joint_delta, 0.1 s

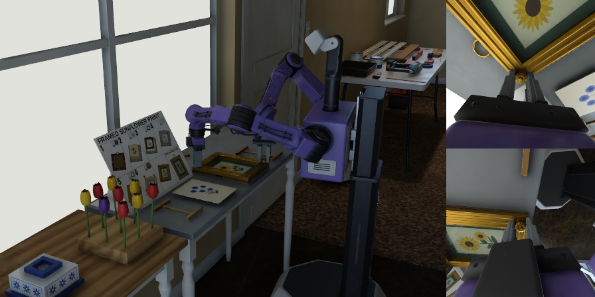R joints 135 12 65 120 107 71 -29, 315 20 45, 0 0 -100, -99 -13 0, 24. L joints 119 29 56 83 91 91 -130, 567 158 45, 0 0 -100, -55 84 0, 24. Torso joints 571. Base. Camera -247 2170 881, 31 -89 -34, -94 -33 0

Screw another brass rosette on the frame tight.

R528484480499537474761489 L498502501504497499233489
